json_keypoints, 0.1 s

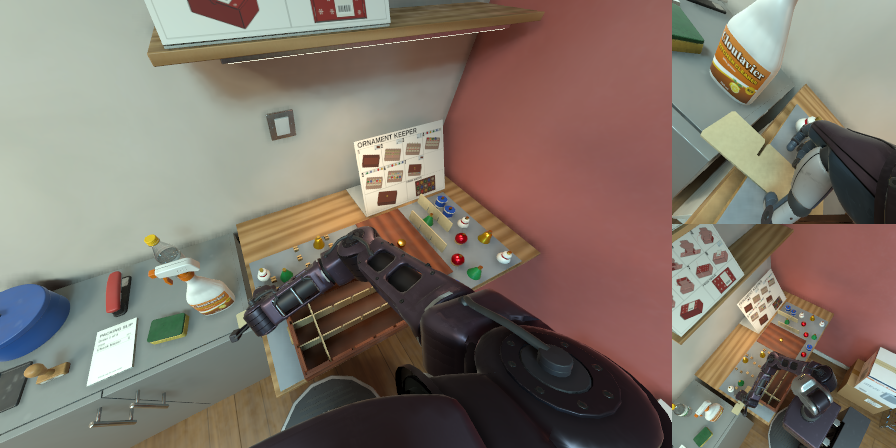R 423 83 24, 1 -5 -100, 99 13 0, 37, tips 13 5 95, 13 73 96, 5 36 63, -9 34 55, -18 32 50. Base. Head -20 50. Camera 123 -28 704, 60 -22 -77, -34 -94 0
{"arm": {"points": [422.3, 89.8, 143.5, 394.5, 79.6, 23.7, 451.3, 86.9, 23.6], "thumb": [12.8, 4.9, 95.0], "index": [12.8, 73.4, 95.6], "middle": [5.1, 36.2, 62.6], "ring": [-8.7, 33.5, 55.4], "little": [-18.1, 32.4, 49.9]}, "base": [0.0, 0.0, 0.000], "head": [-0.350, 0.874]}

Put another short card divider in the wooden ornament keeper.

{"arm": {"points": [421.9, 90.5, 135.3, 394.5, 80.3, 15.4, 451.4, 87.6, 15.5], "thumb": [12.7, 5.1, 95.0], "index": [12.8, 73.5, 96.2], "middle": [5.1, 36.1, 62.6], "ring": [-8.6, 33.6, 55.7], "little": [-17.6, 32.7, 49.0]}, "base": [-0.2, -0.1, 0.000]}
